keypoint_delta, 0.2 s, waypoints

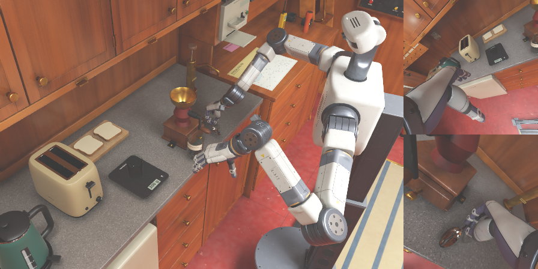R 120 1223 1475, 3 100 -5, -86 4 51, 2, tips 15 38 124, 24 55 125, 6 55 125, -10 41 66, -21 39 59. L 93 884 830, 0 100 0, 95 0 -30, 96, tips 15 12 123, 21 -106 124, 4 -106 125, -13 -107 122, -28 -104 102. Base. Camera 1261, 4 66 75, 100 -5 0

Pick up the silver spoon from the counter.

R501501500503500498495500503t500500501i500500500m500500500r500500500l499500500 L501499500 B500500500
